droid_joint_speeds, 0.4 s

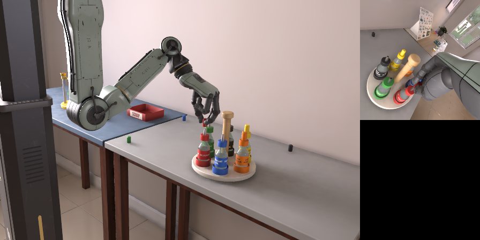R joints -5 -7 131 -38 -104 53, 448 -84 189, 3 -5 -100, 45 -89 5, 4, tips 19 44 148, 31 66 150, 7 68 149, -13 51 67. Torso joints 744. Base. Camera -277 -937 561, 56 77 -32, 82 -58 4

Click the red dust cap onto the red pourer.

[-0.01, -0.15, -0.07, 0.00, 0.29, 0.20, 1.00, 0.000, 0.000, 0.000, 0.000, 0.000, 0.000, 0.000, 0.000, 0.000, 0.000, 0.000, 0.000, 0.000, 0.000, 0.000, 0.000]
